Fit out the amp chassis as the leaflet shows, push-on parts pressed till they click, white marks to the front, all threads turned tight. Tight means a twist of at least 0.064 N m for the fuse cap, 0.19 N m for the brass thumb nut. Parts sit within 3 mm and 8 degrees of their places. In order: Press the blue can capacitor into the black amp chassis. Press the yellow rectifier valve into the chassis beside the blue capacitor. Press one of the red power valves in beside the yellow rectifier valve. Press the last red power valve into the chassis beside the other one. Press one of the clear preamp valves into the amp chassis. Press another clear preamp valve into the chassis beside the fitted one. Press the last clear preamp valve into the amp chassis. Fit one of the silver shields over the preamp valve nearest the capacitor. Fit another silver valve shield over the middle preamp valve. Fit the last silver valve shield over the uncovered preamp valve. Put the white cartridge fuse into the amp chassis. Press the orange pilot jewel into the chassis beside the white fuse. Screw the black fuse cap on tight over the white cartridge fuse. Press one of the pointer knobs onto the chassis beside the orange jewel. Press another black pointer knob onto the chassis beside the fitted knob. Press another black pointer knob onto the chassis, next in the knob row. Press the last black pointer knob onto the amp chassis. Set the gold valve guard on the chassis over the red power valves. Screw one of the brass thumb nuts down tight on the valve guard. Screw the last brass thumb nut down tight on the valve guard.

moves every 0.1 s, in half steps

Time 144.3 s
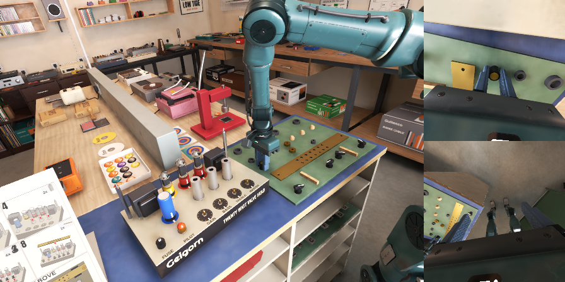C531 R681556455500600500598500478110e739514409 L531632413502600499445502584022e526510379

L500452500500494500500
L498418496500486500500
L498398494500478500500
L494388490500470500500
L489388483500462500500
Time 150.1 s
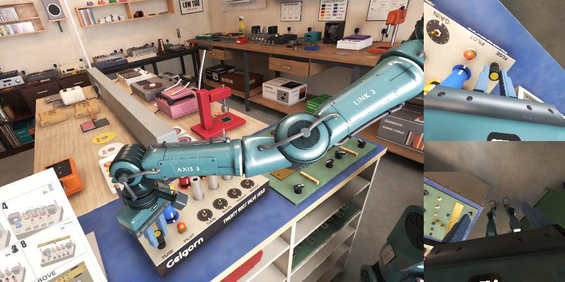C531 R681556455500600500598500479110e739514409 L455613337499600500442499419022e531556336

L498504501501600502500
L498504501501612502500
L498504501500612500500
L498504501500612500500
L498502501500612500500
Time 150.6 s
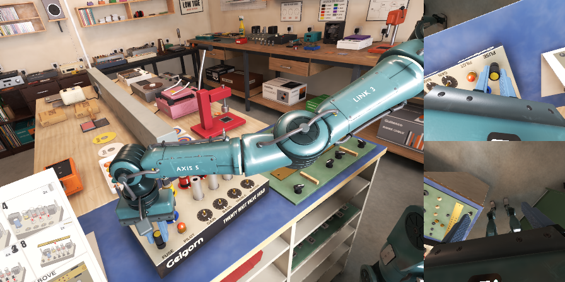C531 R681556455500600500598500478110e739514409 L455613337499600500400499504022e531555335

L498502501501614502500
L498502501501614502500
L498502501501614502500
L498502501499612503500
L498502501499612503500
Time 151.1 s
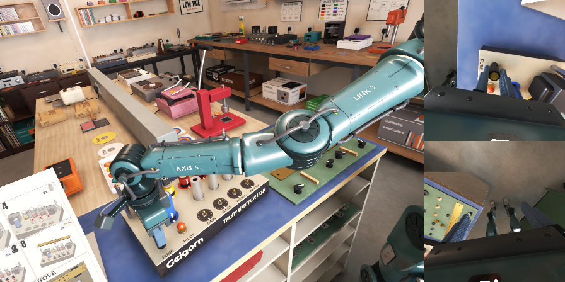C531 R681556455500600500598500478110e739514409 L455614337499600499451500587022e531554334

L498502501501614502500
L498502501500614500500e500488496
L498502501501612502500
L498500501501610502500
L498500501499612503500
